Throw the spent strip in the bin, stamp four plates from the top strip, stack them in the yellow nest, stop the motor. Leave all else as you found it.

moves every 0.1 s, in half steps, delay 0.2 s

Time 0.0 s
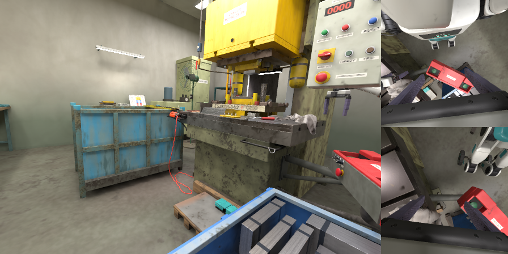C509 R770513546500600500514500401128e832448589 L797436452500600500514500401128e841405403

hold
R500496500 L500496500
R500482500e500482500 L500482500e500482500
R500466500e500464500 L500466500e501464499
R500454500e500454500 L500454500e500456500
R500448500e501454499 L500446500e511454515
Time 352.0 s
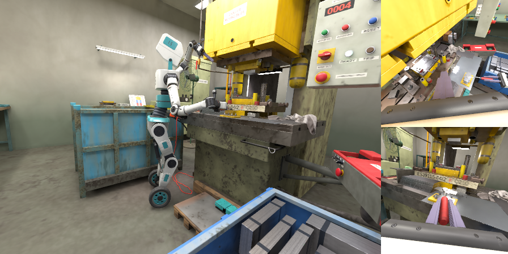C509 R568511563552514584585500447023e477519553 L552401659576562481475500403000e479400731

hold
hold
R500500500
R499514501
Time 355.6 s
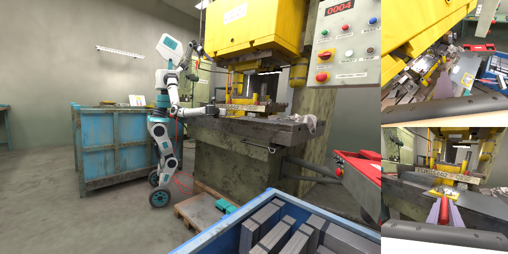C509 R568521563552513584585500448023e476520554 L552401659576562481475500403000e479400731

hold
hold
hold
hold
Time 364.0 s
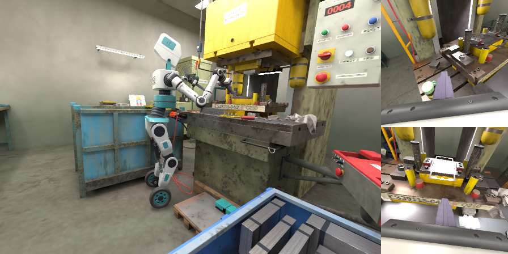C509 R600476642564558550561500421000e524500585 L541463756584550519522500402000e423446784

B487500544
B492500529
R501500499 B497500512
R502502496 L506502497 B498500505
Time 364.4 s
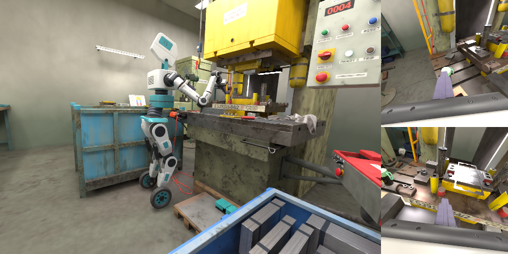C509 R591476668555558560574500432000e526500599 L514463771580550533538500407000e393446778

B495500508
B491500516
B487499523
R499498501 L497498503 B483499530
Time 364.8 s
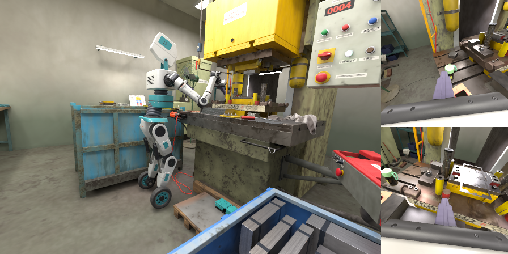C509 R590476672553558562576500435000e526500601 L509463772579550536541500409000e388446777

R501500501 B479499536
L497498500 B476500542
B473499548
R499498501 B471498553
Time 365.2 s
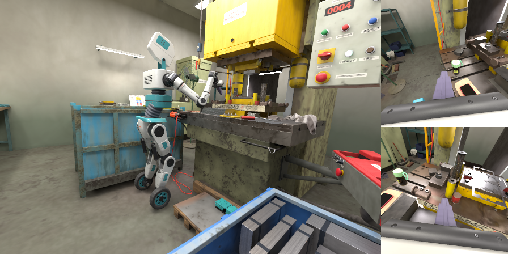C509 R581476683547558566581500442000e524500606 L492463776576550542549500413000e370446769

L499500499 B468498558
B465498563
B462498567
R497498500 B460498571
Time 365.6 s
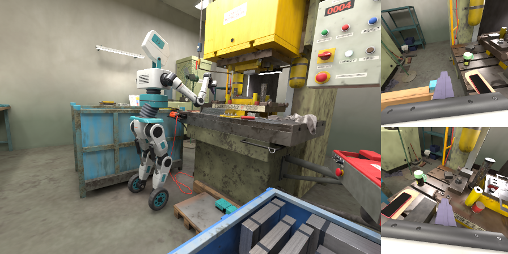C509 R562476700536558573590500455000e519500616 L460463778568550554562500422000e341446752

L500498500 B458497574
B457497577
B456497580
L499500499 B455496582
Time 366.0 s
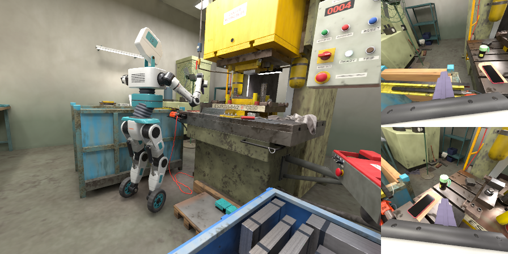C509 R533476719520558579597500476000e509500627 L416463772555550567577500437000e306446721

R500500500 B453496583
B453496584
B453497584
B453497584
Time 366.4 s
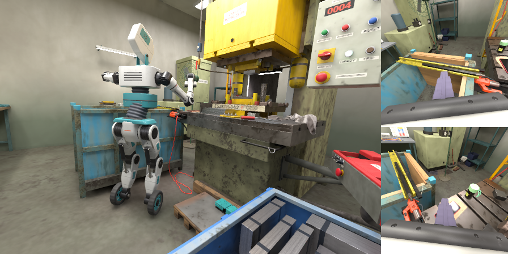C509 R496476732500558581600500500000e495500636 L369463754537550578591500458000e275446678

B453496583
L501500499500498500500 B454496582
B455497580
L501500501 B457497578
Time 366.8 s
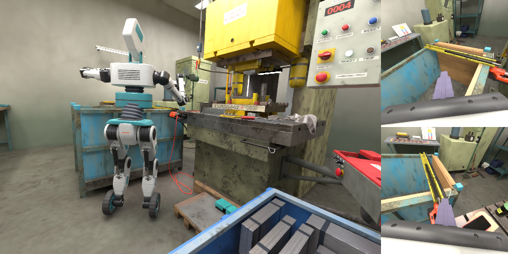C509 R455476734479558579597500526000e479500642 L327463724516550585598500482000e255446627

B458497576
B460497572
B462497568
L501500501 B464498564
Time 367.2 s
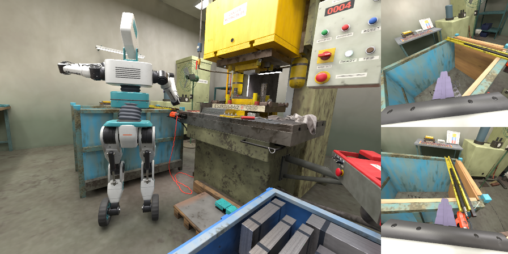C509 R418476728461558571588500548000e463500644 L296463688494550587600500507000e250446576

R503502500 B467499560
B470499554
B472498549
L503500503 B475499544
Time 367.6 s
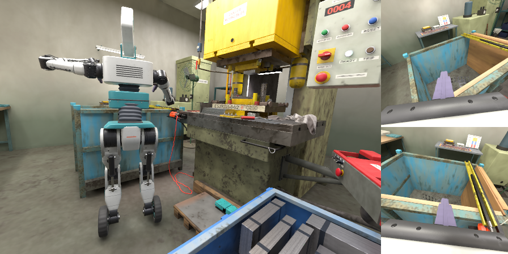C509 R389476716448558562577500564000e449500642 L278463652477550584597500526000e254446534

B479499538
B483500531
R501502501 B486500525
B490500519
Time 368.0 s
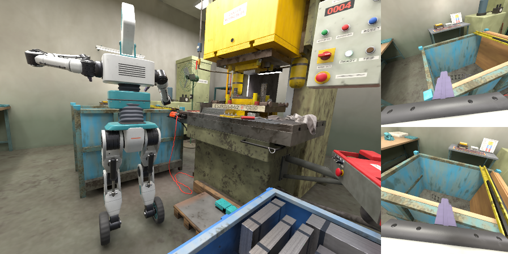C509 R371476704440558555567500574000e441500640 L269463626466550580592500539000e262446506

R501500501 L500500503 B493500512
R503500503 L501502504500502500500 B496500505
B494500501
R500500500 L500500500 B485500500
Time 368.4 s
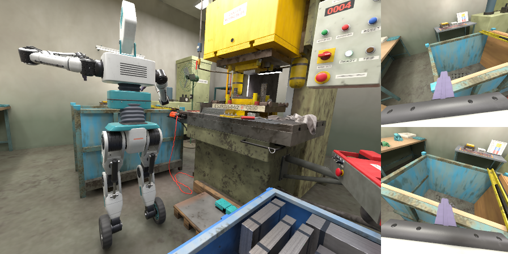C509 R364476699437558551563500578000e437500638 L266463615461550578590500544000e266446494

B471500500
B458500499
B449500499
B442500500
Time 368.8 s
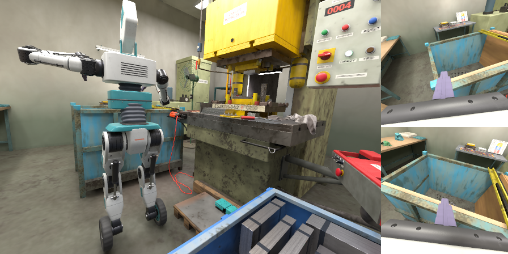C509 R367477694437558551562500578000e441500633 L270464610462550578590500544000e270446488

B438500500
B438500499
B441500499
B446500499
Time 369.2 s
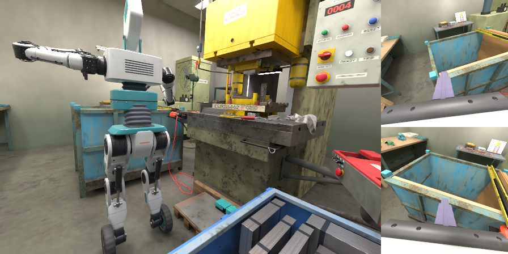C509 R382476674437558551563500578000e456500613 L285463590462550578590500544000e285446469

B454500500
B464500500
B476500500
B489500499
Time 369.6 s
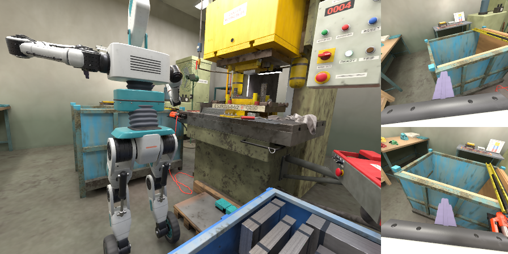C509 R397476654437558551563500578000e470500594 L299463571462549578590500543000e299446450

B498500497
B501500490
B501500482
B500500473
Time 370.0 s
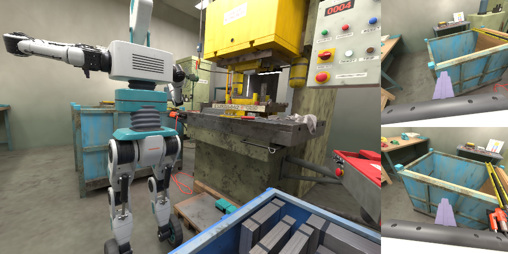C509 R401476649437558552563500578000e474500588 L303463566463550578590500543000e302446445

R503500500 L501500501 B499500465
R503500500 B499500457
R503500500 L501500501 B500500451
B500500444
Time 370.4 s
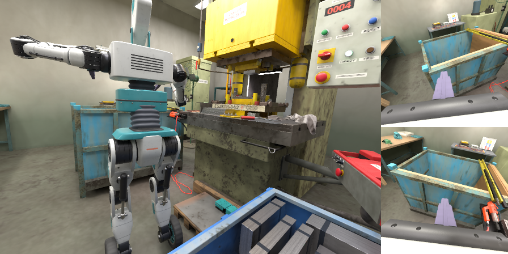C509 R414476652441558556569500572000e482500585 L310463576469550581593500536000e300446456

R501500501 L501500501 B500500438
B500500433
B500500428
B500500424
